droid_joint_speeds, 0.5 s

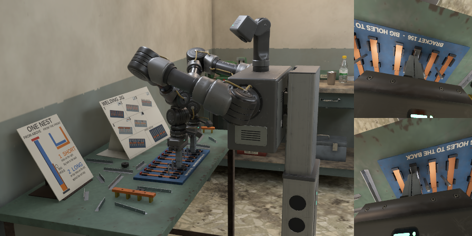R joints 105 15 -116 129 -64 -2 -163, 383 -126 34, 0 0 -100, -6 100 0, 0. L joints 114 1 -126 126 -48 1 -149, 372 72 33, 0 0 -100, -5 100 0, 0. Torso joints 702. Base. Camera -287 1607 655, 38 -89 -24, -92 -39 -3

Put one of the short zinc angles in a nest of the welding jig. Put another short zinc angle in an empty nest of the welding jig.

[-0.01, 0.00, 0.00, -0.01, 0.00, -0.01, -0.01, 0.85, -0.01, 0.00, 0.00, 0.00, 0.00, 0.00, 0.00, 0.85, 0.000, 0.000, 0.000, 0.000]
